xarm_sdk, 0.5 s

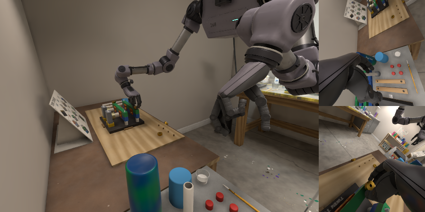R 404 -399 144, 0 0 -100, -31 95 0, 24, tips 15 27 125, 22 67 125, 5 65 125, -11 40 66, -27 38 59. L 450 343 298, 4 38 -93, -52 80 30, 65, tips 15 -7 125, 24 -86 125, 5 -87 125, -11 -40 66, -27 -37 60. Base. Camera 772 510 466, -49 -81 -32, -84 53 -5
right.set_servo_cartesian([403.7, -399.2, 143.8, -179.9, -0.1, -162.2])
right.set_gripper_position(211)
right.move_thumb(14.6, 27.1, 124.6)
right.move_index(22.2, 66.7, 125.4)
right.move_middle(5.0, 65.2, 125.5)
right.move_ring(-11.3, 40.0, 66.1)
right.move_little(-27.1, 37.8, 59.5)
left.set_servo_cartesian([449.9, 342.6, 298.1, 162.0, 13.3, -151.2])
left.set_gripper_position(573)
left.move_thumb(15.2, -7.1, 124.6)
left.move_index(24.1, -86.5, 125.3)
left.move_middle(5.0, -87.3, 125.1)
left.move_ring(-11.3, -40.3, 66.0)
left.move_little(-27.0, -37.5, 59.6)
base.move(0.0, 0.0, 0.0)

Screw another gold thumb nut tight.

right.set_servo_cartesian([403.5, -399.5, 143.2, -180.0, -0.3, -178.6])
right.set_gripper_position(53)
right.move_thumb(16.7, 46.8, 117.9)
right.move_index(21.2, 56.2, 122.0)
right.move_middle(5.0, 55.4, 121.6)
right.move_ring(-11.4, 40.0, 60.5)
right.move_little(-27.1, 37.8, 56.1)
left.set_servo_cartesian([449.9, 342.8, 297.7, 162.0, 13.3, -151.2])
left.set_gripper_position(574)
left.move_thumb(15.3, -7.1, 124.5)
left.move_index(24.5, -86.3, 125.6)
left.move_middle(5.0, -87.8, 125.2)
left.move_ring(-11.3, -40.3, 65.3)
left.move_little(-27.1, -37.2, 59.8)
